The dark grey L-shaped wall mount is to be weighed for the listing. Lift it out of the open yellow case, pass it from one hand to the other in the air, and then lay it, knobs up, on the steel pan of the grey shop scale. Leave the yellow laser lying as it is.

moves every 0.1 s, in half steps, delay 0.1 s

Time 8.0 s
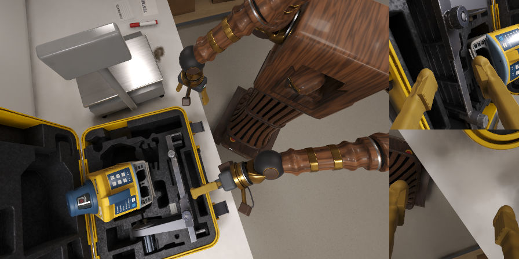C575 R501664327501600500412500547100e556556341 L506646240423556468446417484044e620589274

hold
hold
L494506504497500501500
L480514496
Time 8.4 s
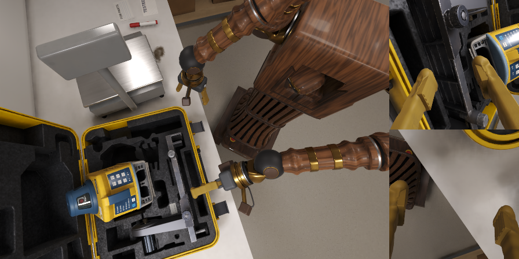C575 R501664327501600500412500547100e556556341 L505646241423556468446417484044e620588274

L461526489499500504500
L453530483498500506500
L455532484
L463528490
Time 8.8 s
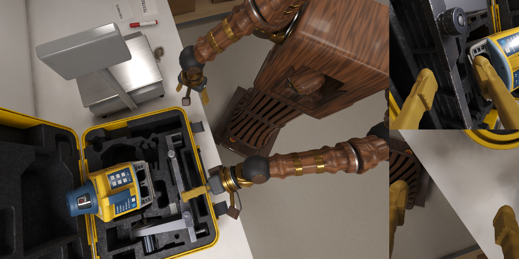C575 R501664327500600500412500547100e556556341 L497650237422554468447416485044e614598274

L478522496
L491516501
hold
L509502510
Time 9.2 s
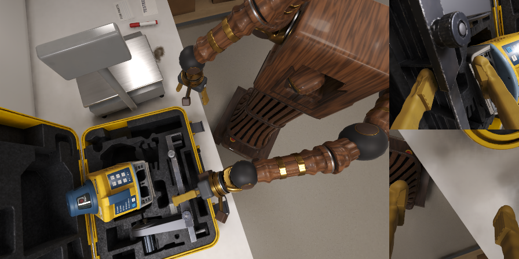C575 R501664327500600500412500547100e556556341 L491654234422554468448416485044e608611276

hold
L513496511500500500460
L512496513500500500460
L514496514500500500460
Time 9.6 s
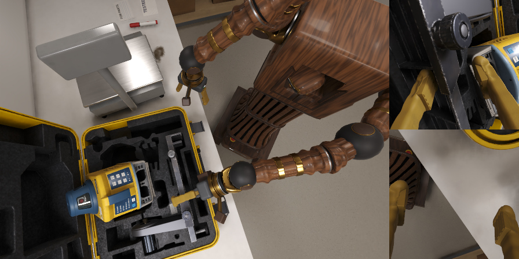C575 R501664327501600500412500547100e556556341 L491655234422554468448416485044e607613277

L514496514499500502467
hold
hold
hold
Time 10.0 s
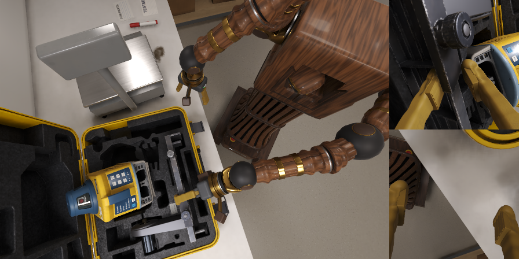C575 R501664327501600500412500547100e556556341 L491655234422554468448416485019e607613276

L515498512
hold
L515498512500498496500
hold
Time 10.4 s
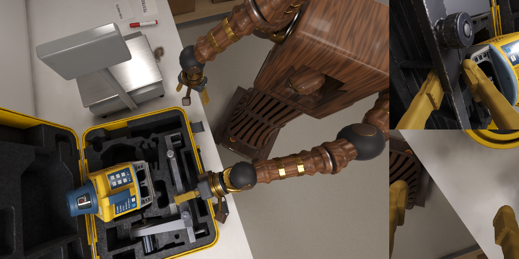C575 R501664327501600500412500547100e556556341 L491654234421552469450415485018e608612276

hold
hold
R500494504 L515494512
R500484504e487502478 L515484512e488520508
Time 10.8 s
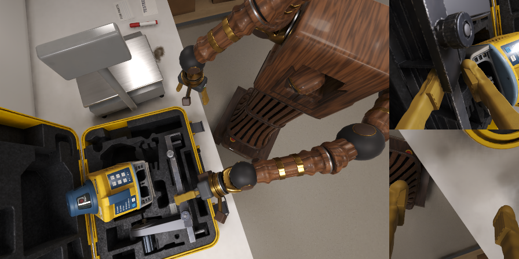C575 R501664327501600500412500547100e556556341 L491654234421552469449415485018e608613276

R499472502e486490475 L515470512e488506508
R499460502e484476474 L515454512e488492508
R501452503e486468475 L517442511e491480507
R503440503e491462479 L519432512e491472505
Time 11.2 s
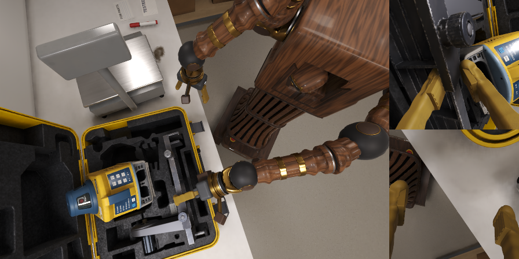C575 R501659326501600500412501547100e556552341 L490650234421553468448416486014e607609276

R503434503e495460481 L520422514e494466504
R504436506e493464480 L524424516e495464502
R506444507e488468476 L523428518e495470502
R504448506e484468474 L522434515e492474503
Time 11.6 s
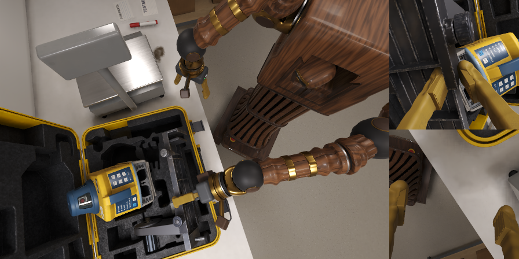C575 R501649326501600500412500547100e557543342 L490640234422554469448416486010e607600277

R501450503e484468474 L516438513e491476505
R501450503e484468474 L517440511e491478505
R502448505e486468475 L516436515e492478503
R504448506e484468474 L516436515e493478502
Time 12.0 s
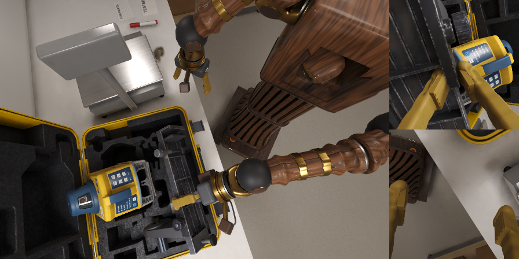C575 R501640326501600500412500547100e557534342 L491631234423555468447417484008e607590277

R502448505e484466474 L516436515e493478502
R503450503e484466474 L516438515e493478502
R503448503e484468474 L516438515e493480502
R502446505e486468475 L515438517e492480503
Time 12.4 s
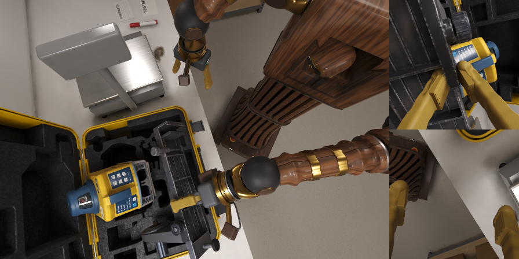C575 R501631326501600500412500547100e557525342 L491621234423555468447417484008e608580276

R502446505e486468475 L516438515e492480503
R502448505e484468474 L518438516e492480503
R502450505e485468473 L518440516497500503500e493482502
R502450505e483468472 L517442517e493484502
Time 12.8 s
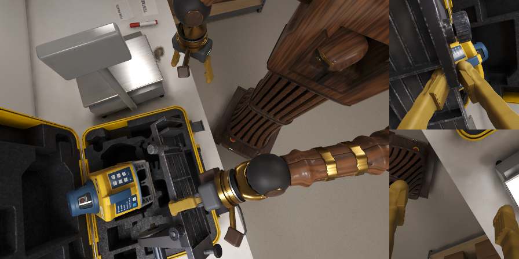C575 R501623326501600500412500547100e557516342 L491613234423555468447417484008e608571277

R502448505e485468473 L515440517e490484503
R502448505e484468474 L517440517e490484503
R502450505e484470474 L517440517e490484503
R504454506e483472472 L517446517e490488503
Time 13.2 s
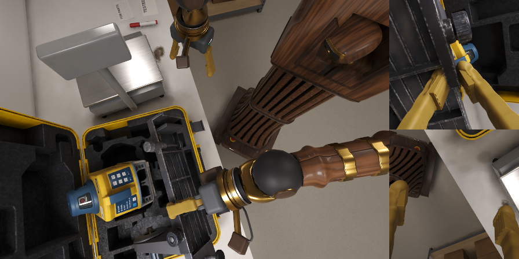C575 R500613326501600500412501547100e557507342 L491604234423555468447416485008e608562276

R503464503e478474470 L515456517e490494504
R503476503e478488470 L516468515e487512506
Re479504470 L518480516e488526504
Le491528501
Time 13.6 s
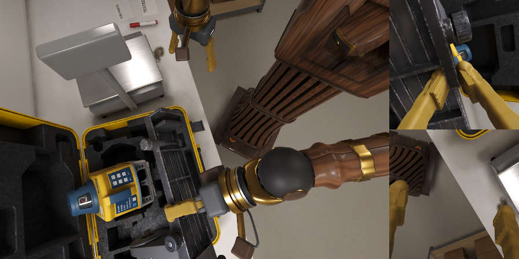C575 R501608326501600500412501547100e556499342 L491598234423555468447416485008e608555276

hold
hold
hold
hold
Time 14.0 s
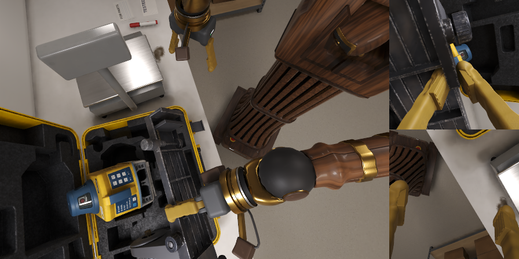C575 R501608326501600500412501547100e556499342 L491598234423555468447416485008e608554276

R488492504501506498496 L523488513499502504500
R474484500503512497486 L530486512499506504500
R452476492509524495500 L542486512497510503500
R440472483512532492491 L549488517497512503500
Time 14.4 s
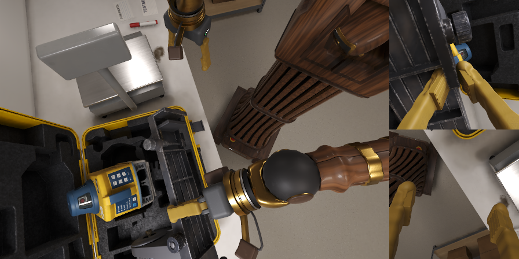C575 R497606326502600501414501551086e555500341 L493598234422554470447416486008e609553275

R437472475513538488500 L551490529497514503500
R442474468513540488490 L547490540499514502500
R452478464515542489500 L542494557499514502500
R462482459515542489489 L537498569499514502500
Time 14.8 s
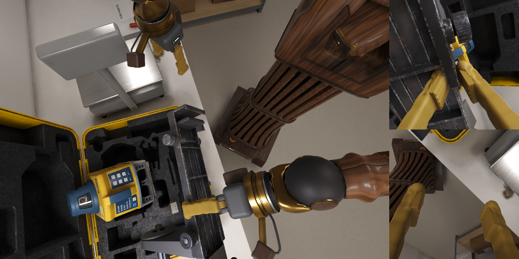C575 R486602320511599508428502570067e548506334 L500598236419554477446416491008e617547269

R473488453515540489500 L534502582497516501500e515502484
R482494448513540490500 L534506593497516501500e513506484
R492498443513540490500 L532514603500514500500e511514483
R503500439513540488500 L530518609502514501500e504520484
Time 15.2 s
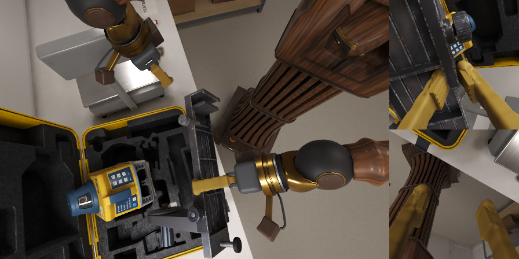C575 R481600311520597514448498586056e540515327 L504599247418555484445416498008e621540269

R511504435513540488500 L526520614502514501500e503532482
R518508434513540488500 L522520614501516503500
R524512434511538489500 L516520616504516501500e493548486
R530512435511536489500 L513518615502514501500e485546494
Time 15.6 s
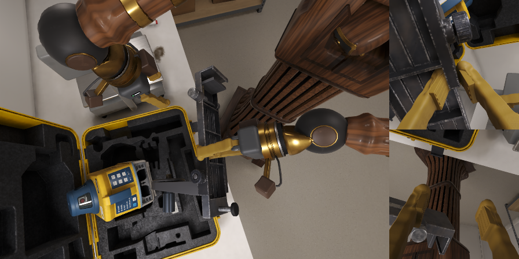C575 R482601298531594516471493595056e535524322 L506602265416554491446416502008e624543265

R535514434511536489500 L511516614502514501500e478546500
R537514433511536489500 L508512611499514502500e478554500
R538516437510532491500 L507512602501514503500
R538516448510530491500 L506510593501512503500e478546506
